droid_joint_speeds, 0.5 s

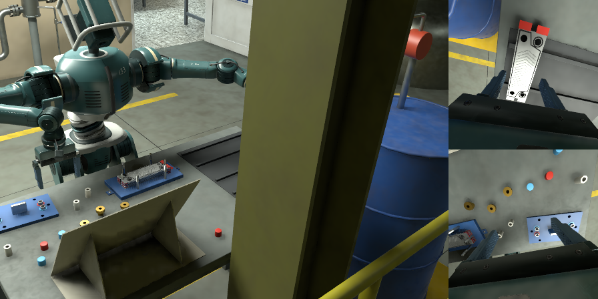R joints 127 72 -122 124 -79 86 -130, 359 -302 170, 1 0 -100, 0 -100 0, 110. L joints 94 57 -115 46 -73 76 -12, 515 566 60, 0 1 -100, 2 -100 -1, 70. Torso joints 410. Base. Camera 1640 -743 1041, -65 57 -50, 63 77 6

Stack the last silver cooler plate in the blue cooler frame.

[0.00, 0.00, 0.00, 0.00, 0.00, 0.00, 0.00, 0.00, -0.19, -0.07, 0.03, -0.13, 0.06, -0.12, -0.06, 0.37, 0.000, 0.000, 0.000, 0.000]
